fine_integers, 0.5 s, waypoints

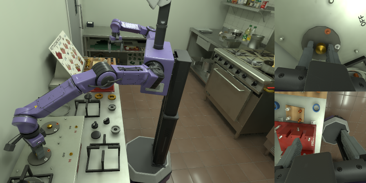R 386 -350 247, 0 0 -100, -87 -50 0, 94. L 546 594 86, 0 0 -100, -86 52 0, 33. Base. Camera 122 1042 771, 2 -84 -55, -99 -9 9
38575,-35036,24739,-27158,15694,-6,9400,54599,59446,8619,-15439,27359,26,3296,0,0,0

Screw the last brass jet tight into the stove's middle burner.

38566,-35018,24747,-27157,15694,-8,9400,54521,59526,8469,-19830,24364,-90,3296,-2,0,2
